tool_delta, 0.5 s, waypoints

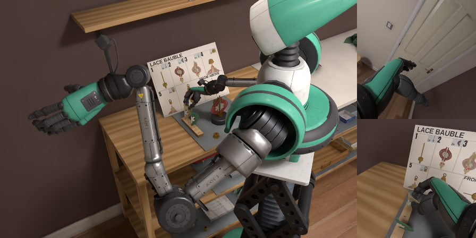R -12 977 1400, -49 85 -20, -50 -8 86, 13, tips 15 33 124, 24 61 125, 7 61 125, -10 40 66, -21 39 59. L -328 434 664, -83 31 46, 45 -10 89, 96, tips 15 12 123, 21 -106 124, 4 -106 125, -13 -107 122, -28 -104 102. Base. Camera 1875, -4 60 80, 100 6 0

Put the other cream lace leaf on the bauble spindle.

R500500505500500500496t500502500i500497500m500496500r500500499l501500500 L500500500
